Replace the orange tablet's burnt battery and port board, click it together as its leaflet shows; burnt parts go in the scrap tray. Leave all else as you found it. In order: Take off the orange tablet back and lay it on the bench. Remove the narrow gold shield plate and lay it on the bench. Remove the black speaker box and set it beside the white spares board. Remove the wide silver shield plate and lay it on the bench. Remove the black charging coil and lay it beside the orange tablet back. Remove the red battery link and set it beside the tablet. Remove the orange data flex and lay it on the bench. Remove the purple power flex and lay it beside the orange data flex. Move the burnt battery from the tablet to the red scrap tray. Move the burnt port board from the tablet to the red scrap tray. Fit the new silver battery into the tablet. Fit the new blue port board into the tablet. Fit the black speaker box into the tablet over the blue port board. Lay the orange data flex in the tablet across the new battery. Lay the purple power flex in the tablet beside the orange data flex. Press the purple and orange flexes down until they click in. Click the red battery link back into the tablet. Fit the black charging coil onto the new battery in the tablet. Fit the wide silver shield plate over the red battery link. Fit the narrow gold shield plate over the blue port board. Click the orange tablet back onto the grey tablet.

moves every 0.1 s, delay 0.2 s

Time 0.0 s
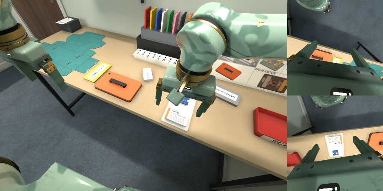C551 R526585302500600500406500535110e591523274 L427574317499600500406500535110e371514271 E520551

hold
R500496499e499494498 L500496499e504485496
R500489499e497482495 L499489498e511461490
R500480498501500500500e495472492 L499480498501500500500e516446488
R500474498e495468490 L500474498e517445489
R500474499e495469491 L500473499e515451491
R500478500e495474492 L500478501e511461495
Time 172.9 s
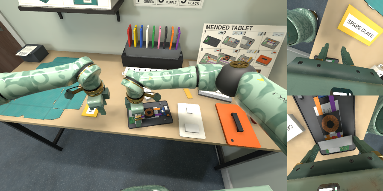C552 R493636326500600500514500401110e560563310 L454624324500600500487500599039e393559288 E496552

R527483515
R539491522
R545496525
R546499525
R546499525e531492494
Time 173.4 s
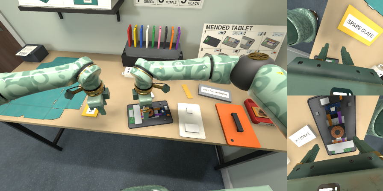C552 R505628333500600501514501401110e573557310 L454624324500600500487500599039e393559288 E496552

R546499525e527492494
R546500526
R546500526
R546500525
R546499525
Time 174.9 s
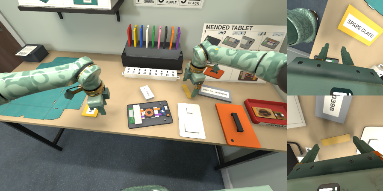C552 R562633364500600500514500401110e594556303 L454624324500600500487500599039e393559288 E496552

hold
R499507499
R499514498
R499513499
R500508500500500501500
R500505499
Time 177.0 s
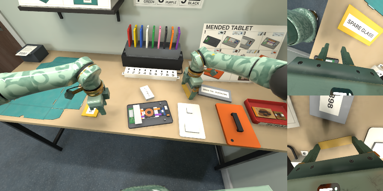C551 R562639364500600500514500401103e592559303 L454624324500600500487500599039e393559288 E496552

R490472490
R480474481500500500500
R471484473
R466494469
R463499467
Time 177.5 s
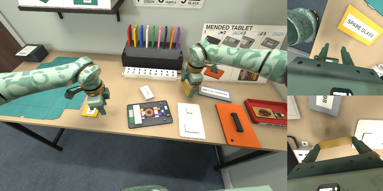C551 R554628357500600501514501401103e597553302 L454624324500600500487500599039e393559288 E496552

R463500467
R463500466
R464499467
R465499468e487500506
R468501471
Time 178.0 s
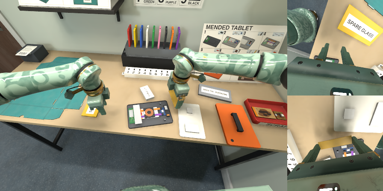C552 R536627341500600500514500401103e595554303 L454624324500600500487500599039e393559288 E496552

R477504480
R488508488
R495506495
hold
hold
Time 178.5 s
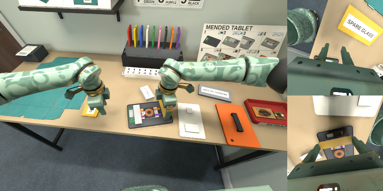C552 R524630330500600500514500401103e588556306 L454624324500600500487500599039e393559288 E496552

hold
hold
R500505499501501500500
R500510498
R500510498
R500508499
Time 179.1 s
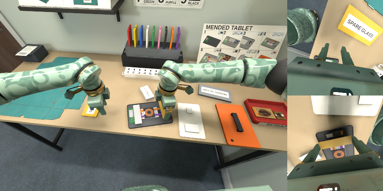C552 R523632330500600500513500401103e588558306 L454624324500600500487500599039e393559288 E496552

R500507500
R500506500
R500506499
R500507499
R500509499
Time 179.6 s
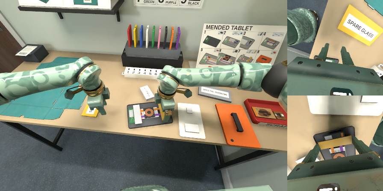C551 R523636330500600501513501401103e587560306 L454624325500600500487500599039e393559288 E496552

R500510500
R500505500
R501500500
R501499499
hold
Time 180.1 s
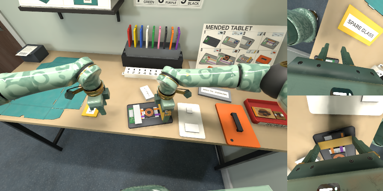C551 R523636330500600500513500401103e587560306 L454624324500600500487500599039e393559288 E496552

R500499499
hold
hold
R500499500500500500510
hold
hold
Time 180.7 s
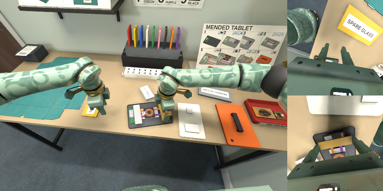C552 R523636330500600500513500401105e587560305 L454624324500600500487500599039e393559288 E496552

hold
R500494499
R501483499
R508478498500493500500
R519483496500481500500
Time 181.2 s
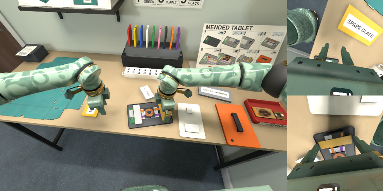C552 R524634329500600500513500401110e588559305 L454624324500600500487500599039e393559288 E496552

R528490495500471500500
R534496494500466499500
R536499493500464499500
R537499492500463499500
R537499492500463499500
